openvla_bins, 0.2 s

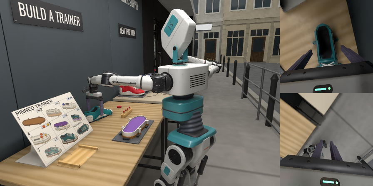R 380 -69 1715, 3 97 22, 98 -7 19, 31. L -353 156 1477, 3 97 22, -85 -10 52, 128. Base. Camera 526, -3 -97 -23

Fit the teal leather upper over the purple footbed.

128 128 128 128 128 128 61 128 142 131 128 128 128 255 128 128 128
